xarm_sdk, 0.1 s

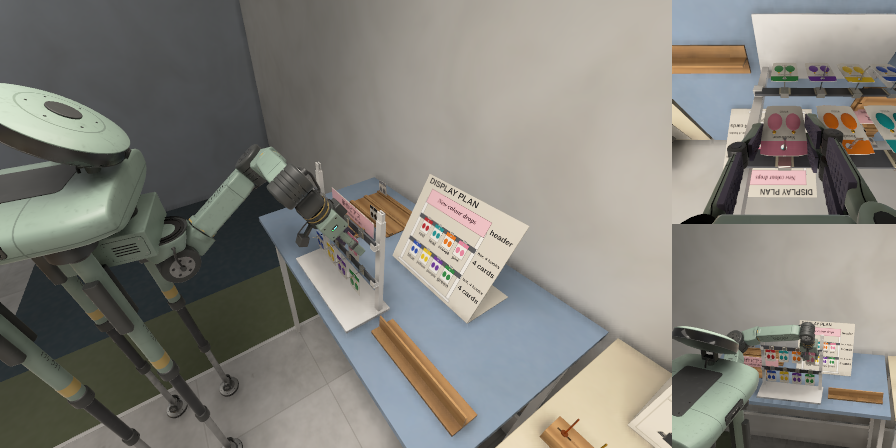R 693 -232 252, 53 10 -84, -18 98 0, 51. Base. Camera 499 -782 747, 22 77 -60, 95 -32 -7
arm.set_servo_cartesian([693.5, -232.0, 251.7, -179.8, 32.9, -169.3])
arm.set_gripper_position(361)
base.move(0.0, 0.0, 0.0)

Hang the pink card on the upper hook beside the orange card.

arm.set_servo_cartesian([693.4, -231.9, 251.8, -179.8, 32.9, -169.2])
arm.set_gripper_position(433)
